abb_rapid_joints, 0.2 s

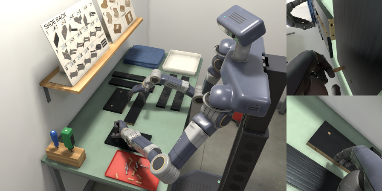R joints 21 23 -31 90 5 -73 11, 559 -180 59, 0 1 -100, 100 0 0, 92, tips 15 -7 124, 21 100 125, 4 100 125, -12 101 122, -28 101 104. L joints 50 57 -110 79 59 -2 -72, 603 111 45, 86 1 -51, 0 100 1, 7, tips 18 -31 106, 18 -62 107, 6 -44 74, -10 -40 66, -21 -39 60. Torso joints 611. Base. Camera 131 1002 1093, 24 -75 -62, -95 -31 0
T_ROB_R: MoveAbsJ [21.1,23.2,-30.7,89.5,5.4,-72.7,11.4], vmax, fine, tool0;
T_ROB_R: g_MoveTo 91.9;
T_ROB_R: Set_thumb [14.8,-6.5,124.4];
T_ROB_R: Set_index [20.9,100.4,125.3];
T_ROB_R: Set_middle [4.1,100.4,125.4];
T_ROB_R: Set_ring [-12.1,101.3,121.7];
T_ROB_R: Set_little [-28.1,100.6,104.4];
T_ROB_L: MoveAbsJ [50.2,57.0,-109.9,78.6,59.4,-1.7,-71.6], vmax, fine, tool0;
T_ROB_L: g_MoveTo 6.7;
T_ROB_L: Set_thumb [18.0,-31.2,105.9];
T_ROB_L: Set_index [18.2,-62.3,107.4];
T_ROB_L: Set_middle [6.1,-43.6,74.3];
T_ROB_L: Set_ring [-9.7,-40.2,65.7];
T_ROB_L: Set_little [-21.0,-39.1,59.9];
Set_torso [610.8];
Set_base [0.0,0.0,0.0];

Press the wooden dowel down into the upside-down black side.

T_ROB_R: MoveAbsJ [21.1,23.3,-30.7,89.4,5.4,-72.6,11.5], vmax, fine, tool0;
T_ROB_R: g_MoveTo 91.5;
T_ROB_R: Set_thumb [14.8,-7.1,124.8];
T_ROB_R: Set_index [20.9,99.7,125.2];
T_ROB_R: Set_middle [4.1,99.5,125.2];
T_ROB_R: Set_ring [-12.1,101.1,121.7];
T_ROB_R: Set_little [-28.0,100.6,104.7];
T_ROB_L: MoveAbsJ [49.4,57.0,-110.9,77.1,59.7,-0.3,-71.3], vmax, fine, tool0;
T_ROB_L: Set_index [18.9,-62.4,107.5];
T_ROB_L: Set_middle [6.0,-43.1,73.9];
T_ROB_L: Set_ring [-9.8,-40.1,65.4];
T_ROB_L: Set_little [-20.7,-39.1,60.0];
